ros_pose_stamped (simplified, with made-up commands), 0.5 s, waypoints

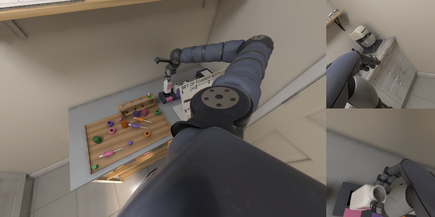R 422 -571 194, -5 14 -99, 68 -72 -14, 25, tips 15 25 124, 24 66 126, 7 65 125, -10 43 56, -22 42 51. L 429 419 386, 32 11 -94, -88 -32 -34, 96, tips 15 12 123, 21 -106 124, 4 -106 125, -13 -107 122, -28 -104 102. Base. Head -54 55. Camera 92 -58 703, 34 -46 -82, -81 -59 0
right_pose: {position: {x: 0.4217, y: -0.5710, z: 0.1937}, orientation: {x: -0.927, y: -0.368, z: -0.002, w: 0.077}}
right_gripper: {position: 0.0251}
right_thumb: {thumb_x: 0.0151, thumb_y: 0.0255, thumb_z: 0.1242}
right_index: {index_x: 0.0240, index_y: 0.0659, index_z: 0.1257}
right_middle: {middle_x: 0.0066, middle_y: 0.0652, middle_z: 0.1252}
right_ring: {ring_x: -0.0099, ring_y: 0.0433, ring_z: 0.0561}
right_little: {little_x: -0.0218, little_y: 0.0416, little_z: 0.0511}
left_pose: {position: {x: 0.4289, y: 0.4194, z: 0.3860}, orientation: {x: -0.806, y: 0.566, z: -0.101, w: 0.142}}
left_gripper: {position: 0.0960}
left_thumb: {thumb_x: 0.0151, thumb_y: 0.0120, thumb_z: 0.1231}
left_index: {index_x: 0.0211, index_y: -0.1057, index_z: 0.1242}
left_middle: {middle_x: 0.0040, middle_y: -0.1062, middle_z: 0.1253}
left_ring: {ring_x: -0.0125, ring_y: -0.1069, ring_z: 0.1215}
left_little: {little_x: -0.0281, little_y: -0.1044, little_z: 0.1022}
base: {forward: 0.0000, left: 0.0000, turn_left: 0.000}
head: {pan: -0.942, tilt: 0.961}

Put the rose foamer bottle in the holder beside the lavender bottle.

right_pose: {position: {x: 0.4238, y: -0.5752, z: 0.1579}, orientation: {x: -0.944, y: -0.320, z: -0.006, w: 0.078}}
right_gripper: {position: 0.0097}
right_thumb: {thumb_x: 0.0161, thumb_y: 0.0392, thumb_z: 0.1210}
right_index: {index_x: 0.0228, index_y: 0.0573, index_z: 0.1235}
right_middle: {middle_x: 0.0065, middle_y: 0.0604, middle_z: 0.1233}
right_ring: {ring_x: -0.0100, ring_y: 0.0435, ring_z: 0.0559}
right_little: {little_x: -0.0212, little_y: 0.0409, little_z: 0.0512}
left_pose: {position: {x: 0.4290, y: 0.4194, z: 0.3859}, orientation: {x: -0.806, y: 0.566, z: -0.101, w: 0.142}}
head: {pan: -0.941, tilt: 0.961}
